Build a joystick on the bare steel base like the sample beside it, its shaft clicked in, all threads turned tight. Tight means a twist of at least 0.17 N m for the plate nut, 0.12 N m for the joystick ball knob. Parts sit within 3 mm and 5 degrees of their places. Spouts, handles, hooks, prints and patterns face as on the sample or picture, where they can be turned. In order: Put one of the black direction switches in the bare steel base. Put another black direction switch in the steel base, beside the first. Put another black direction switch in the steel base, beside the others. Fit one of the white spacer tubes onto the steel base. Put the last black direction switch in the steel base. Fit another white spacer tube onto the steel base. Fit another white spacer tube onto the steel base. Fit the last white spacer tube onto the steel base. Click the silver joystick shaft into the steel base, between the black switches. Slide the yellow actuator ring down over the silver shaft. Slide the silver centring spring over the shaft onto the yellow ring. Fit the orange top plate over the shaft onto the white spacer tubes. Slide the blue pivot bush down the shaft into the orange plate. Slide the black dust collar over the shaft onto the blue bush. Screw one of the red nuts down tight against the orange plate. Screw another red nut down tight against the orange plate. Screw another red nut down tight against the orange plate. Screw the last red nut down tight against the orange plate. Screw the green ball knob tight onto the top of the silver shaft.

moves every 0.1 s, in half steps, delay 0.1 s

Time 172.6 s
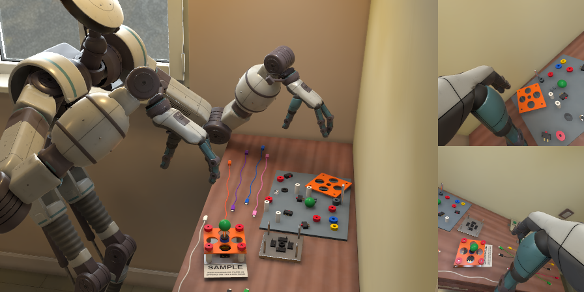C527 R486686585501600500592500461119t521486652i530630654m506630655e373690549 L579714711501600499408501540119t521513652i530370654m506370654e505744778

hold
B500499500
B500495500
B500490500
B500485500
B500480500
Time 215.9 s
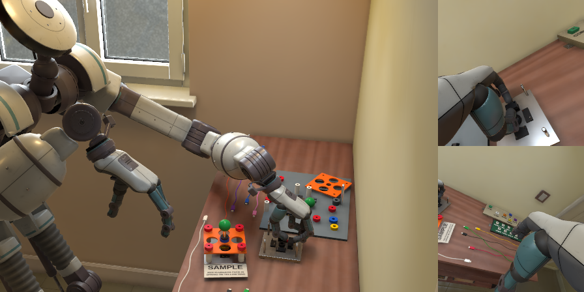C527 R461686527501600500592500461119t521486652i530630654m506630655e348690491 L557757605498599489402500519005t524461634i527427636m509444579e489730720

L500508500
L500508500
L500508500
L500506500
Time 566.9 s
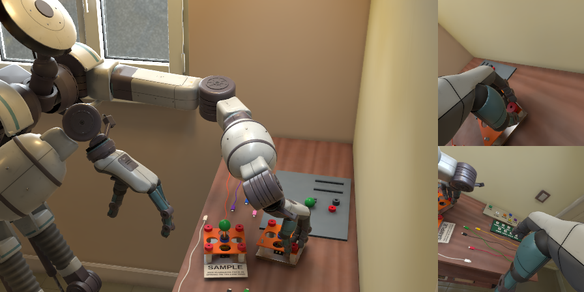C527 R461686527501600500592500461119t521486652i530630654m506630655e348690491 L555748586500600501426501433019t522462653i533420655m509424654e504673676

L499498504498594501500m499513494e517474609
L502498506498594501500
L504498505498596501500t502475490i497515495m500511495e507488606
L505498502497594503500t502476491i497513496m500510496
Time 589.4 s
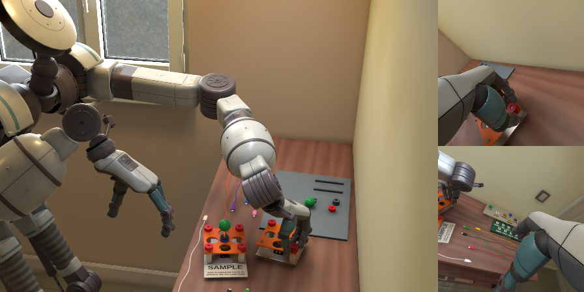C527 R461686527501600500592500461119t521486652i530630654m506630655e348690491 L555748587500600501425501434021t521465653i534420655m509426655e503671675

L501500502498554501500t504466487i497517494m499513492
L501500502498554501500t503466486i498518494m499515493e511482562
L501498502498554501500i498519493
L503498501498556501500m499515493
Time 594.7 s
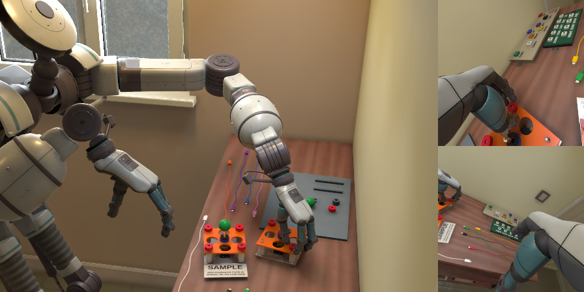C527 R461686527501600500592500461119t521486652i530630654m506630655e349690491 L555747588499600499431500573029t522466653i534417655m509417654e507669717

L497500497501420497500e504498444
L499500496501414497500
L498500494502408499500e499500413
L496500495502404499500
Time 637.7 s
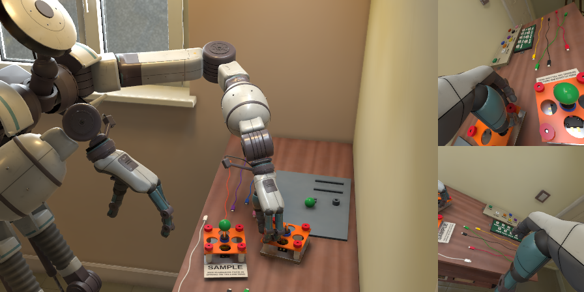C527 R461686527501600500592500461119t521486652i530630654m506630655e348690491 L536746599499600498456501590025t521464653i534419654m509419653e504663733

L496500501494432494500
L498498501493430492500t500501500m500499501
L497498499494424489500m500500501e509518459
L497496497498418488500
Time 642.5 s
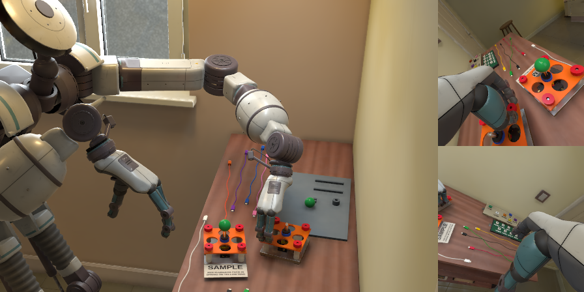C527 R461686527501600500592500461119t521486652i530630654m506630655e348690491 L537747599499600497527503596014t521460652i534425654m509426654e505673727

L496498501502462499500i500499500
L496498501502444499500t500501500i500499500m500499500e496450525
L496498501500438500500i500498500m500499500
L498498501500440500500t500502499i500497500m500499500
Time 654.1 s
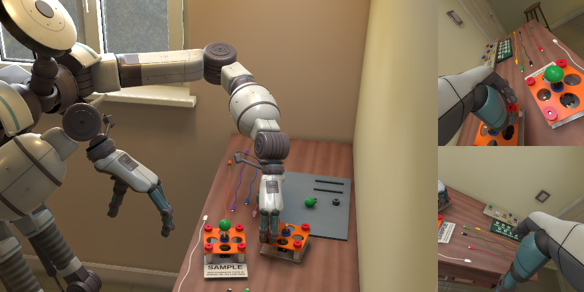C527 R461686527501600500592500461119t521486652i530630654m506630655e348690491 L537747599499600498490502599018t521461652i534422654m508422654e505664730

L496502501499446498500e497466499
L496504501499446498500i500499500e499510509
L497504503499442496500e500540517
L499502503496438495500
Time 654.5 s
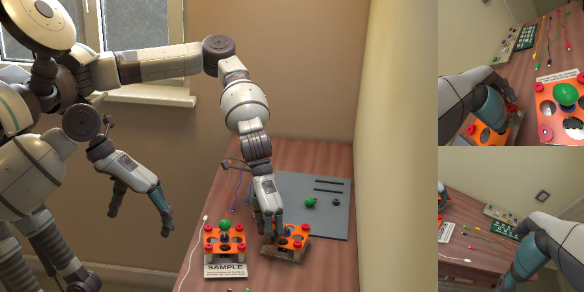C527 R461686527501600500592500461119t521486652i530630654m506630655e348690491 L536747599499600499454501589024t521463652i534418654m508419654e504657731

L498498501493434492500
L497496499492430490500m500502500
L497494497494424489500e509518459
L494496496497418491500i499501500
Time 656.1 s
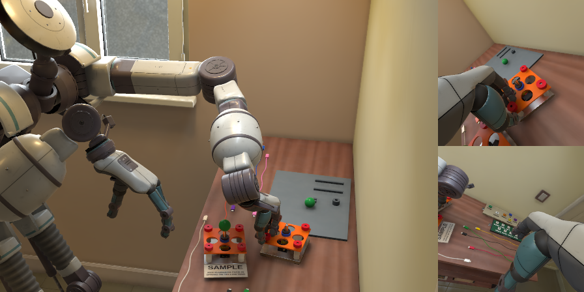C527 R461686527501600500592500461119t521486652i530630654m506630655e349690491 L536748598500600502451502413021t522462652i533419654m509421654e504660680

L503500501498498501500t500504502i500500501m500498501e499494498
L502498499t500505502m500495502
Lt500506502i500498501
Lt500503500
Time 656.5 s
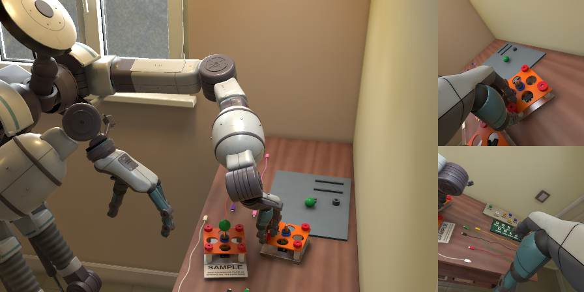C527 R461686527501600500592500461119t521486652i530630654m506630655e348690491 L537748598499600501453500412023t522464653i534420655m509420655e504658680

L501500502500506500500t500496500i500504500m500504500
L500498500500520500500t500493500i500506500m500506500
L500498500500538500500t500494500
L498498501499558498500t500498499i500502499m500501499e506474540
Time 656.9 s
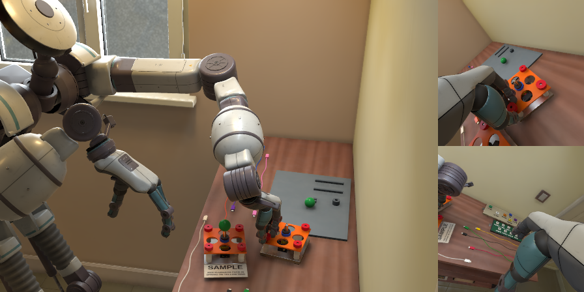C527 R461686527501600500592500461119t521486652i530630654m506630655e348690491 L537748598499600501445500416018t522461654i534422655m509423655e504658681

L499498503499576498500t500494498i499504498m500502498
L497498503500588500500t501490497i499505498m500503498e506464578
L499498503498592501500t501488496i499508497m500505497
L499498503498594501500t501483494i498511496m499507497e503474592
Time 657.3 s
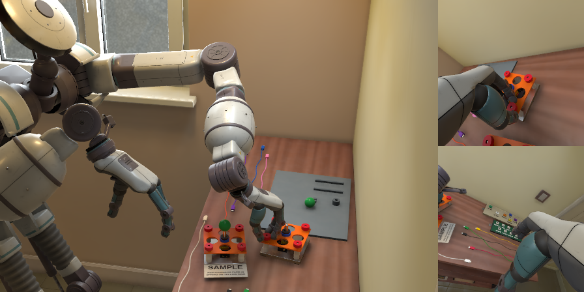C527 R461686527501600500592500461119t521486652i530630654m506630655e348690491 L536748599500600501410501456016t522459653i534422655m509424654e506652691

L499498504498594501500t501483494i498512496m499507497
L501496504498596501500t501481493i498513496m499508497e497486601
L502498506498594501500t501480493i498514496m500509497
L504496505496590501500t501479492i498515495m500509496e492492586
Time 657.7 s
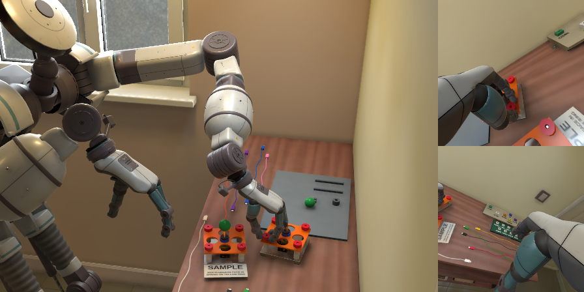C527 R461686527501600500592500461119t521486652i530630654m506630655e348690491 L536748599500600501402500521012t523457652i534423654m508425653e506648709

L503496503496584501500
L503496503496576501500t500480493i497513495
L503498501499570503500t500481494i497512496m500508497e493488534
L503498501499566503500t500482494
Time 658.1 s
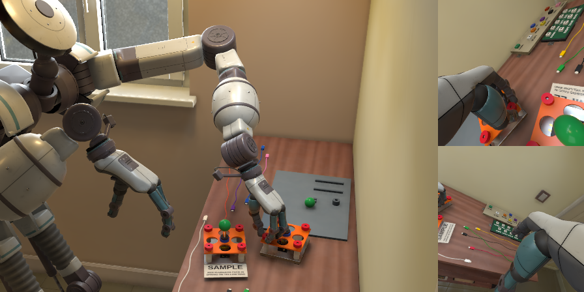C527 R461686527501600500592500461119t521486652i530630654m506630655e348690491 L536748599501600500429501570012t523457652i535424654m508426653e504647724

L502496499499560503500t499483494m500507497e494468500
L502496499499554503500t499484494
L502496499498548501500i498512496m500507497e503534516
L502498499498548501500t500484495i498511497e509590533
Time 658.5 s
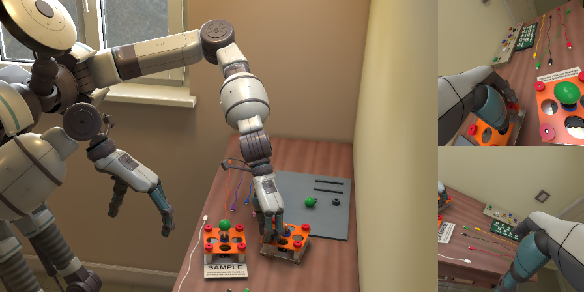C527 R461686527501600500592500461119t521486652i530630654m506630655e348690491 L536748599500600499463500593012t522458652i534424654m508426653e503643725

L500498500499550503500i498510497m500506498e508614535
L500498500499556503500i498509497
L500498500500560500500
L500498500500560500500t500485495m500506498
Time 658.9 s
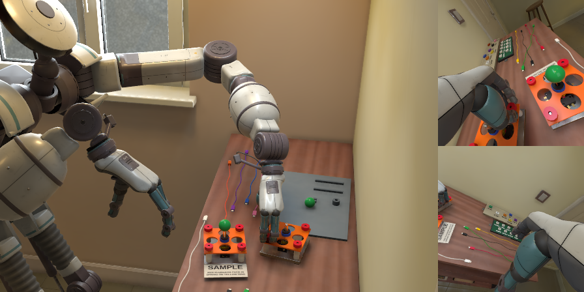C527 R461686527501600500592500461119t521486652i530630654m506630655e349690491 L537747599499600498498502600013t522458652i534424654m508425654e505662730

L500500500500552500500t500486496
L500500500500534500500t500491497i499506498m500504498
L498498501500504500500t500498500i500501500m500501500
L496498501500474500500t501500500i500499500m500499500e498476513
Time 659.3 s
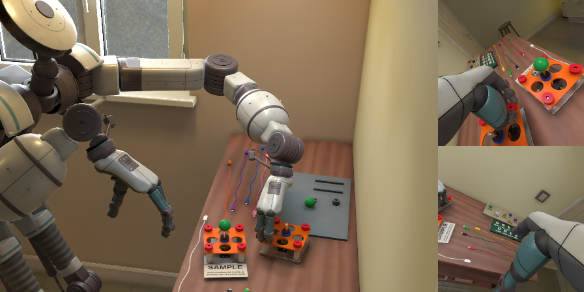C527 R461686527501600500592500461119t521486652i530630654m506630655e349690491 L537747599499600498528502596013t522458653i534424654m508425654e506672727

L496498501500452500500t500500499
L496498499500442500500t500500499i500499500m500499500
L496498501500440500500t501500500i500499500m500499500e496432512
L498498501500444500500t501503500i500496500m500497499
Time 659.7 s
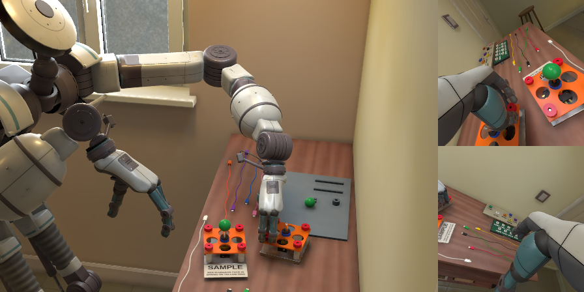C527 R461686527501600500592500461119t521486652i530630654m506630655e348690491 L537747599499600498496502600018t521461652i535423655m508423654e505665730

L498500501500446500500t501504500i500495500m500496499
L498504501500446500500t500503500i500497500e498482501
L496504501499446498500m500499500e500524511
L497506503499442496500t500501500i499500500e501544515
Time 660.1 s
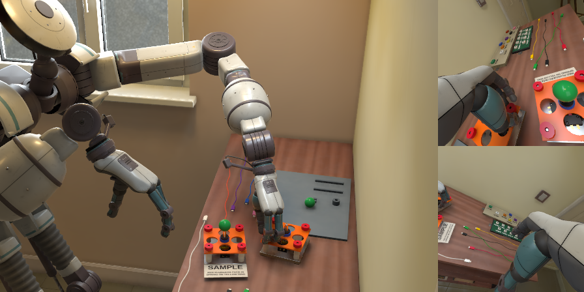C527 R461686527501600500592500461119t521486652i530630654m506630655e349690491 L536747599498600499459501591025t522464653i535418655m508418654e504655730

L499500503495436493500
L497498499495432491500t500501500
L497496497494428489500m501499501e507520470
L494496496494422489500
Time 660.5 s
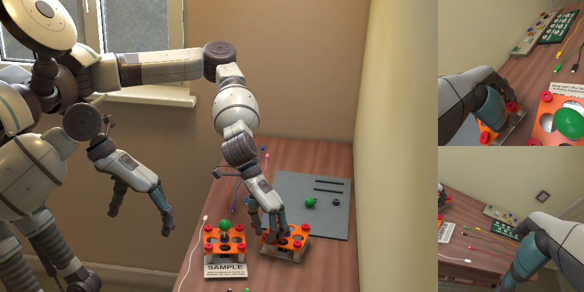C527 R461686527501600500592500461119t521486652i530630654m506630655e349690491 L536747600503600496424504565026t522465653i534418655m508419654e505662731

L494498496497416491500t500501501e512516426
L496500495500410494500
L498500494503406497500e511512386
L498502494504404499500e507502375
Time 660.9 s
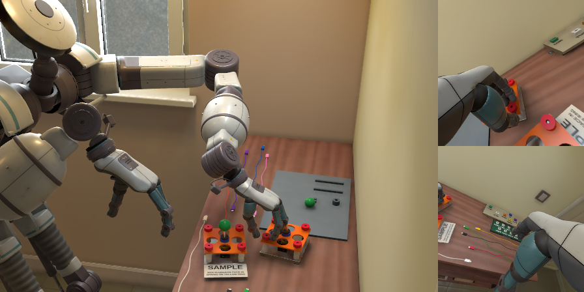C527 R461686527500600500592500461119t521486652i530630654m506630655e348690491 L536747599508600497401509511027t522466653i534418655m509418655e507666719

L499500492506404498500e501502375
L500500494506404498500e494508375
L502498493504406499500e488484381
L503500497504412499500e483460385
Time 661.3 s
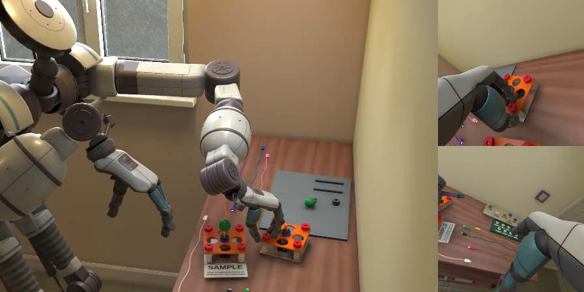C527 R461686527501600500592500461119t521486652i530630654m506630655e349690491 L536747598507600504415508448027t522466654i534418655m509418655e507668696

L506498498501424502500t500498500m500501500e482450407
L506500500492442507500t500495499i500502499m500502499e487454451
L506502504486462509500t500499500i500501500m500501500e495466485
L504502505490482508500i500502500m500501500
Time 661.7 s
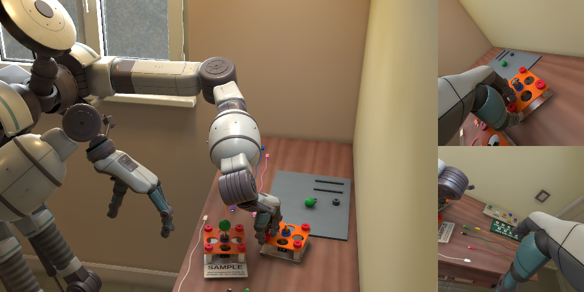C527 R461686527500600500592500461119t521486652i530630654m506630655e348690491 L536748598502600504449504414024t522463653i534419654m509419654e504660679

L501498502497494503500
L500502500i500501500
hold
hold
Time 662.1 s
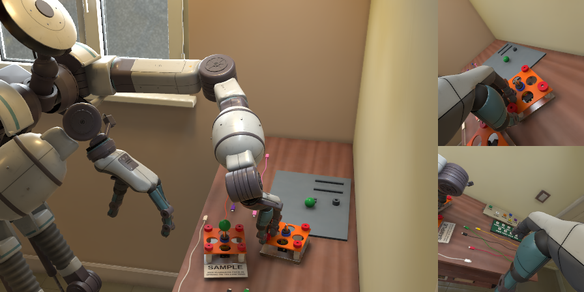C527 R461686527501600500592500461119t521486652i530630654m506630655e348690491 L537748598499600501453501412024t522464653i534420654m509419654e504658680

hold
L498498501500514500500t500497500i500502500m500503500
L498498501500530500500t500494500i500505500m500505500e502480518
L498496501500552500500m500505500
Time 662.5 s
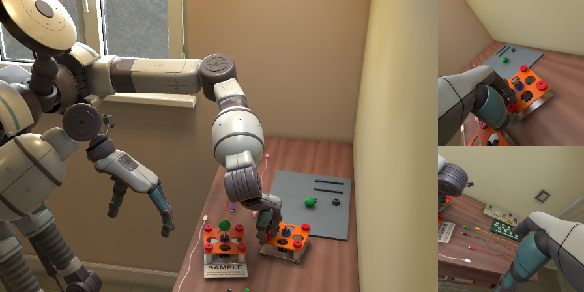C527 R461686527501600500592500461119t521486652i530630654m506630655e348690491 L537748598499600501448501415022t522463654i534421654m509421655e504658680

L498498501498570501500t500499500i499500500m500501500
L497498503498584501500t500491497i499504498m499504498e507466576
L498498505498590501500t501483494i498508497m499508496
L499498503498594501500t501481493i499510496e503470588
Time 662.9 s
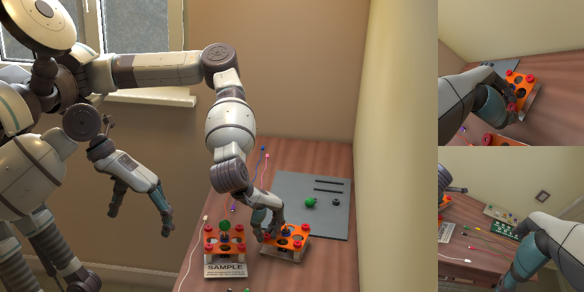C527 R461686527501600500592500461119t521486652i530630654m506630655e348690491 L536748599500600501413500450016t522459653i533421655m509424654e505652690

L501498504498594501500t501482494i499512497m500507497
L501498504498596501500t501481493i498513496m500507497e498484598
L504498505496594501500t501480493i498513496m500508497
L503496503496590501500e493492589
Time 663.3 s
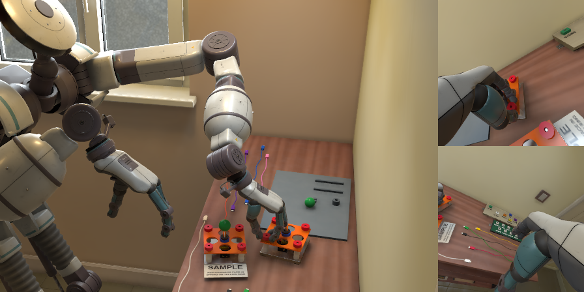C527 R461686527501600500592500461119t521486652i530630654m506630655e348690491 L536748599500600501401500514013t522457652i534422654m509425653e506648707

L503498503496586501500t501481493i498512496m500507497
L503498501498580501500e491492560
L503498501498572501500t500482494i498511496
L503498501499568503500t500483494m500506497e493484524
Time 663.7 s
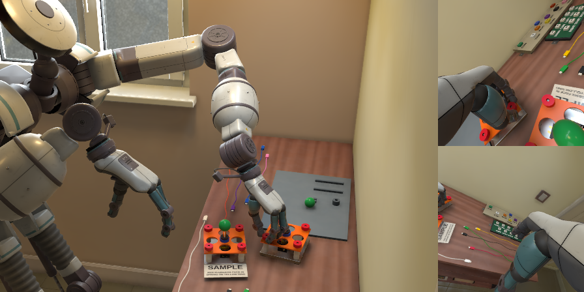C527 R461686527501600500592500461119t521486652i530630654m506630655e348690491 L536748599501600500425500567012t523457652i534423654m509426653e504647722

L502498499497564503500e494474506
L502496499497556503500
L502496499498550501500t500482494m500507497
L501498497498548501500e507568527
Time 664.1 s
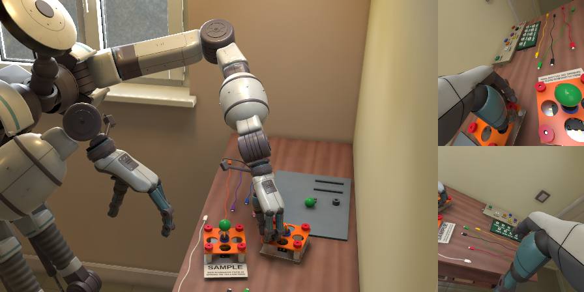C527 R461686527501600500592500461119t521486652i530630654m506630655e348690491 L536748600500600499459501591013t522457652i534423654m509425653e503643725

L499498498498550501500t500481493i497512496e509606537
L500498500499552503500e509616525
L500498500501558502500
L500498500500562500500
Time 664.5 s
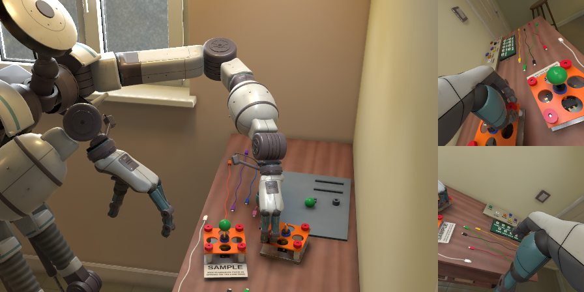C527 R461686527501600500592500461119t521486652i530630654m506630655e348690491 L537747599499600498493502600013t522457652i533423654m509425653e505659730

L498498501500556500500
L499498503500544500500t500484495i499511497
L498498501500516500500t500493498i499504499m500503499
L496498501500486500500t500501500i500499500m501500500e499482509
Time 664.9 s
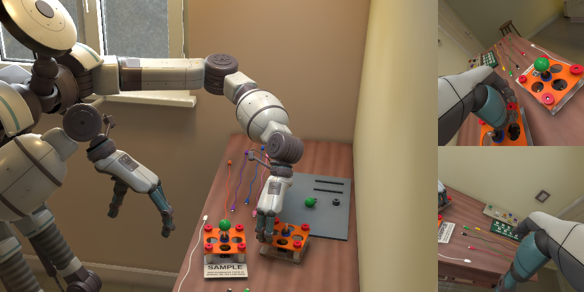C527 R461686527501600500592500461119t521486652i530630654m506630655e348690491 L537747599499600498528502596013t522457652i534423654m509425653e506672727

L496496501502460499500m500499500
L496496501502444499500i500499500m500499500
L498498501500440500500t501500500i499500500e494434519
L498498501499442498500t501501500i500498500m500499499
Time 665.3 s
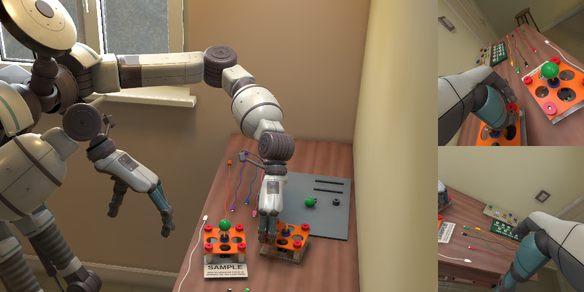C527 R461686527501600500592500461119t521486652i530630654m506630655e348690491 L537747599499600499499501600018t521460653i534421654m509422654e505666729

L498500501499444498500t501503500i500497500m500498499
L496502501500446500500i500497500e496464501
L496504501500448500500i500499499e499508509
L496506501499444498500i500501500e501540515
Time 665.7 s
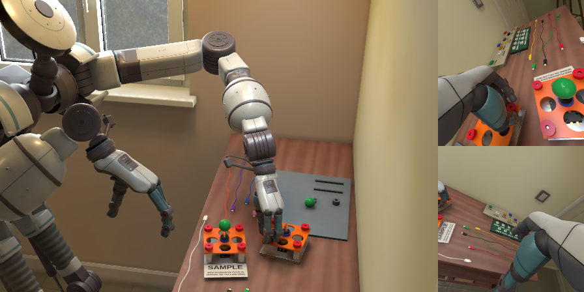C527 R461686527501600500592500461119t521486652i530630654m506630655e348690491 L536747599498600499462500593023t522462653i534418654m509420653e504654730

L497504503496438495500t500499500i500502500
L498498501493432492500
L497494499492430490500
L495496498494424489500i499503500m500501500e509522459
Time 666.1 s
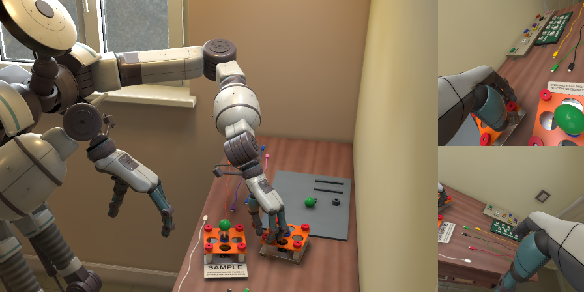C527 R461686527501600500592500461119t521486652i530630654m506630655e348690491 L536747600502600496427504568022t522462653i534418654m509419653e505661731

L497498497497418491500i499502499
L496500495499412492500i500502499e513512411
L496500495502408495500i500502499
L498500494505406496500e508504378
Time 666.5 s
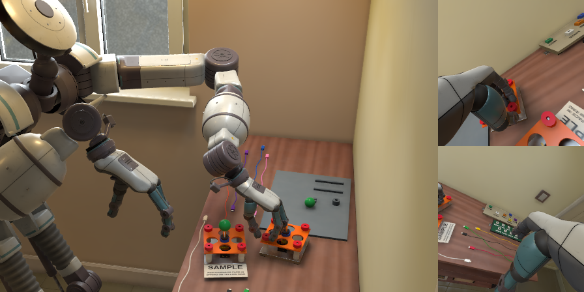C527 R461686527500600500592500461119t521486652i530630654m506630655e348690491 L536747599508600496402509517021t522462653i534419654m509420653e506665721

L498502494504404499500e503502370
L500498494504404499500
L502498493504404499500e491496378
L502500495504410499500e485468378
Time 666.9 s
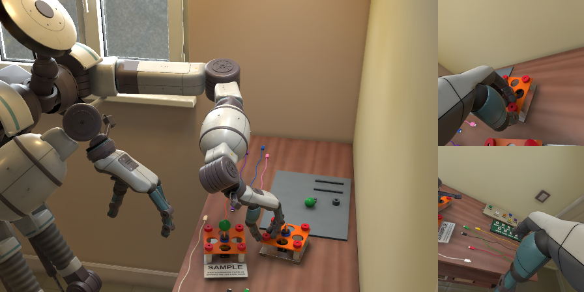C527 R461686527500600500592500461119t521486652i530630654m506630655e349690491 L536747599507600503412508454021t522462653i534420654m509420653e507667699

L505496496504416499500t499503500i500499500m500499501e480448388
L504498501496434506500t499500500e484452431
L505502502486452509500t499502501i500498501m500498501e493472475
L506504504488474508500t500497500i500500501m500501500
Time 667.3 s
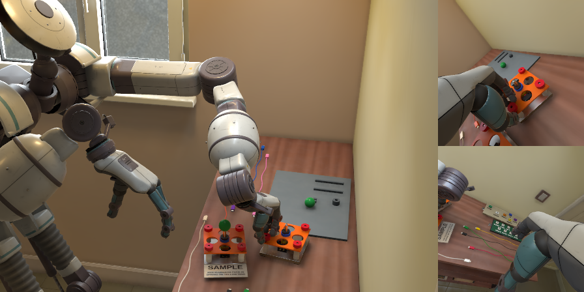C527 R461686527500600500592500461119t521486652i530630654m506630655e349690491 L536748598502600505446505416023t521463653i534419654m509419654e504660680

Lt500501500i500499500m500501500
Lt500501500i500501500
Lt500502500i500501500
hold
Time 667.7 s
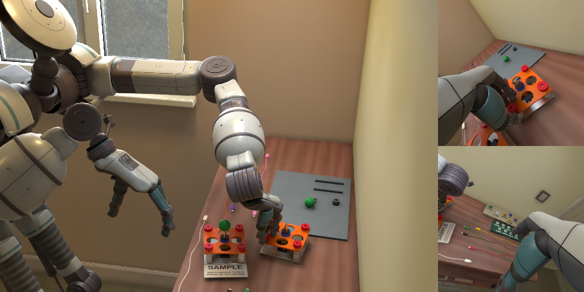C527 R461686527501600500592500461119t521486652i530630654m506630655e348690491 L537748598499600501453500412024t521464653i534419654m509420654e504659680

hold
L499498503500514500500t500499500i500501500m500501500
L498496501497530499500t500495500i500505500m500504500
L498496501497552499500e506472540
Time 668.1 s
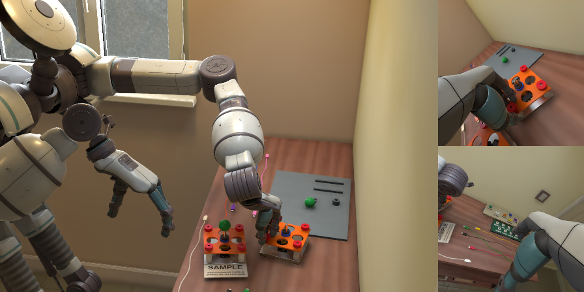C527 R461686527501600500592500461119t521486652i530630654m506630655e348690491 L536748598499600501448501415023t521464653i534420655m509421654e504659680

L498498501500570500500t500495500i500505500m500504500
L497500503500584500500t501496499i499503499m500501499e507468568
L498500505500590500500t501486495i499508497m500505497
L499500504498594501500t502478492i498512495m500509495e504472596
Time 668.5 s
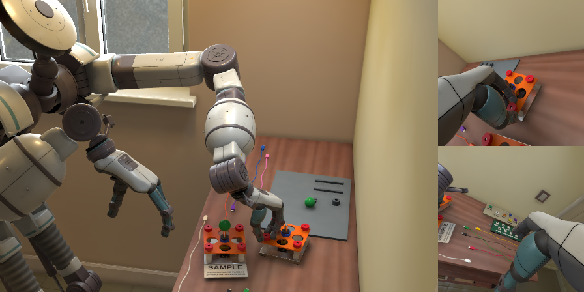C527 R461686527501600500592500461119t521486652i530630654m506630655e348690491 L536748598500600501413501450016t522460653i534423655m509424654e505653690

L501500504498594501500t501481493m500508497
L502498506498594501500t501479493i498513496m500509497e498484604
L502498506498594501500t502478492m499510497e495490601
L504498505498592501500
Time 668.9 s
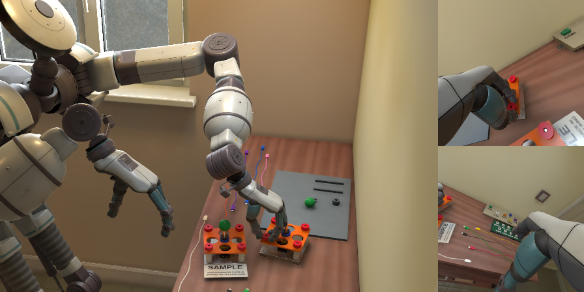C527 R461686527501600500592500461119t521486652i530630654m506630655e348690491 L536748599501600501401501514012t522457652i534424654m509425653e506649708

L506498504496588501500t501479493e492498579
L505498502496580501500t501481493i497512496m500508496
L503498503499572503500t501482494i498511496m500506497e492488543
L503498503499566503500t500484495i498510497
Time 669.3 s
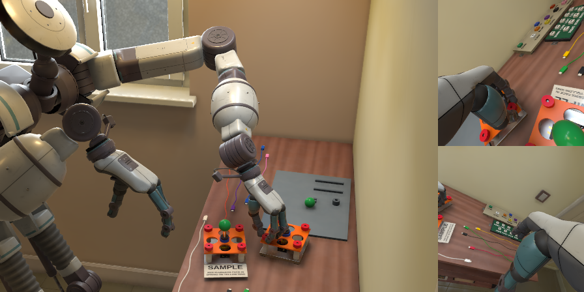C527 R461686527501600500592500461119t521486652i530630654m506630655e348690491 L536747599501600500425501567012t522458652i534424654m508426653e505648723

L503498501499564503500t500485495m500506498e493468509
L503498501498558501500m500506498
L504498499498550501500t500486496
L502498499499546503500t500487496i498510497e507566525
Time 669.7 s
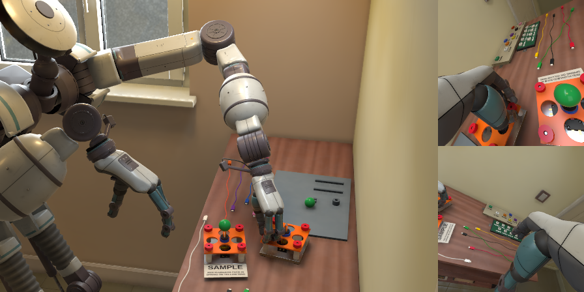C527 R461686527501600500592500461119t521486652i530630654m506630655e349690491 L536747599501600499460501592012t522457652i534423655m508425654e503644725

L502498499499550503500i498509497m500505498e508606535
L503500501499554503500e507614525
L501500502499558503500t501487496i498507498m500504498
L501500502500560500500t501488496
